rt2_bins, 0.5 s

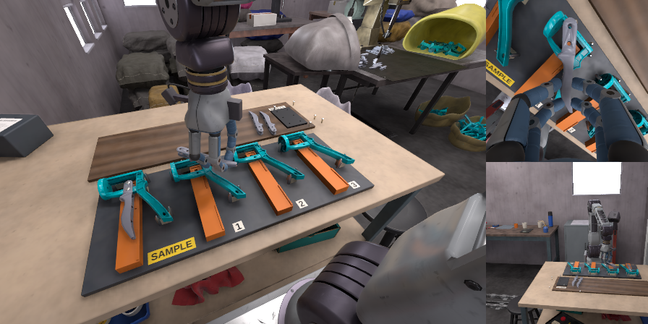R 626 98 92, 0 0 -100, 75 -66 0, 12, tips 18 -15 146, 18 14 146, -18 13 146, -18 -11 146. Base. Head -22 42. Camera 327 159 359, 69 -27 -68, -37 -93 0

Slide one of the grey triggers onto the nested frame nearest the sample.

0 96 145 128 129 128 55 255 128 128 128 128 128 128 128 128 128 128 128 128 128 128 128 128 128
